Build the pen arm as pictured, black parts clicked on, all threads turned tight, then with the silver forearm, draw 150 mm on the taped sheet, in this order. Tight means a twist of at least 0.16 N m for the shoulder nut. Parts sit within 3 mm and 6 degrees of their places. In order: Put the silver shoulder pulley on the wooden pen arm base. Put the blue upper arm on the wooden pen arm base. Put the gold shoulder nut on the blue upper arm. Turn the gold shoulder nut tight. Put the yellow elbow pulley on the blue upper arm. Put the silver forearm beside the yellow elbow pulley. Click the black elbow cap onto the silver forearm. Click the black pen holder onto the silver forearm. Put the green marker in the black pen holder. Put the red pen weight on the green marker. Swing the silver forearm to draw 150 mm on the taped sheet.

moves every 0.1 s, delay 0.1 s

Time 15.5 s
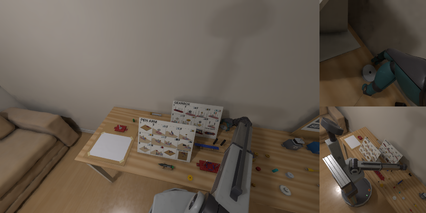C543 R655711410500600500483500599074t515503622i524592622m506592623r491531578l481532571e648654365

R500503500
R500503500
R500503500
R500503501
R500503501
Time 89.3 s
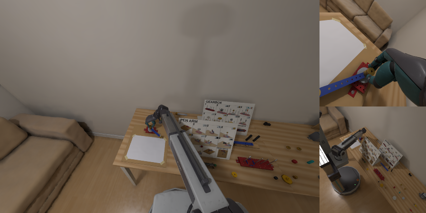C543 R485701399501600499403501526018t514531622i523563623m507564623r492528564l483531556e519646371

R501500500501555500500
R501500500502553500500
R501500500502551500500
R501499500501550500500
R501500500500551500500t504519493i498488497m499489495
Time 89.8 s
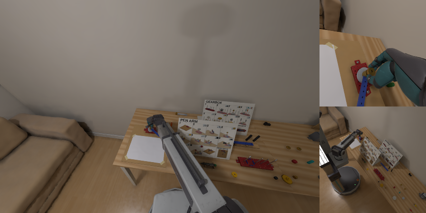C543 R485701399500600499465501594018t514531622i523563623m507564624r492528564l483531556e506645352

R501500500501554499500
R500499500501556499500
R500499501500557499500
R501499501500558499500
R501499500500558499500
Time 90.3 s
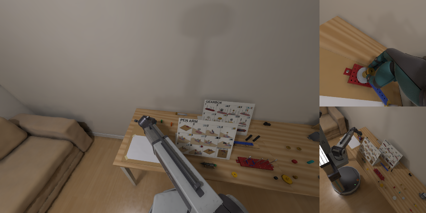C543 R485701399499600500558501582018t515531622i523563623m506563623r492528564l483531556e484645356

R500499500499557499500
R500499501499557499500
R500499501499557499500
R500499500499557500500
R501499500498545500500
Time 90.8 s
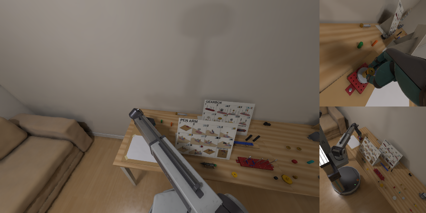C543 R485701399500600502600500493018t515531622i523563623m506563623r492528564l483531556e471646379

R501498500498523499500
hold
Rt502518494i498489498m500491497
Rt502520493i498488497m500490496
R501499500t501510497i499494499m500495498
R500499500500499501500t500501500i500501500m499500500r500500501
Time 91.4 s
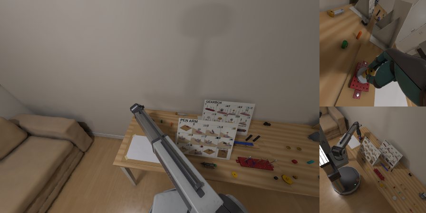C543 R485701399501600500593499464018t516530622i523563623m507563623r492528564l483531556e471646385

R500499500500497501500t500500499m500501500r500500501
R500499500500495500500t500499500i500501500r500500499
R501499500500490500500i500501500m500501500r500500499
R501500501500483500500t500499500
R501500501500471500500t500496500i500507500m500505499r500500501l500500501
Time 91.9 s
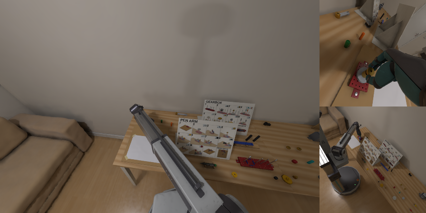C543 R485701399500600500598500478023t515528622i524566623m506565624r493528565l483531557e470646381

R501500500500456500500t500495500i500509500m500507499r499501506l499500506
R501500500501447500500t500497500i500505499l500499507
R502500500501444500500i500500499m500502500l499501509
R501500500501443500500r500501503l500501504
R501499500501443500500i500498500m500499500r500501503l500501503
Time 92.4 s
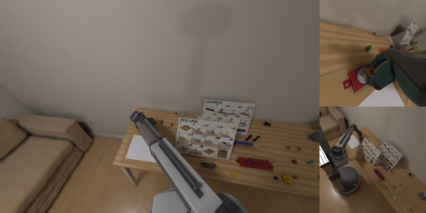C543 R485701399500600499578500563032t515524622i524572623m506572623r492530572l482531565e479646360

R501499500501443501500r500501503l500501502
R502500500500443501500r499501503l500501502
R502500500501445501500r499501503l500501502
R502499501501448501500r500501503l500501502
R501499501501450502500l500501502
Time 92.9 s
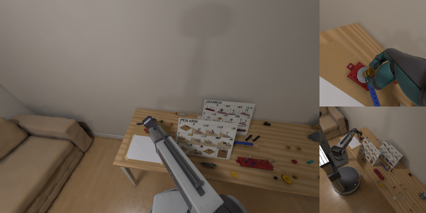C543 R485701399501600499490501599031t515524622i524570623m506571623r491531577l482532568e502645351

R501499501500451502500r500500501l500500503
R502499502500451502500
R502499502500448501500l500500502
R501500501500445501500
R501500501499443502500
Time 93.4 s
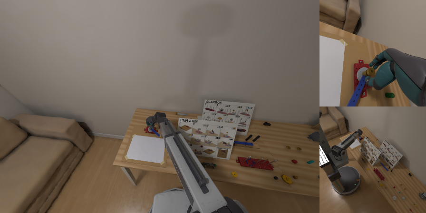C543 R485701399502600500415502553031t515524622i524570623m506571623r491531578l482532570e517645364

R501499501499443502500t500502500i500499500m500499500
R501499502499443501500t500505500i500496500m500496500
R501499501499443501500i500496500m500495500
R501499501498443500500t499505500i500495500m500495500
R501499501498446500500t499500500i500495500m500495500
